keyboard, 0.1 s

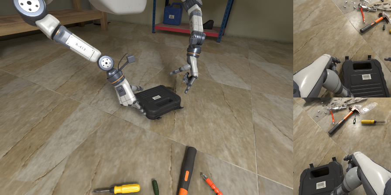R -8 397 542, 58 65 48, 13 51 -85, 72, tips 15 -12 123, 15 106 124, 6 44 75, -10 40 66, -22 39 59. L 168 371 664, -68 73 -6, -63 -54 56, 72, tips 15 12 123, 15 -106 124, 6 -44 74, -10 -40 66, -21 -39 60. Camera 490, 1 57 82, 100 -2 0

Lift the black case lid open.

R> a2 f1 w4 i2 j1 x1 L> d1 f3 w2 i1 q4 j2
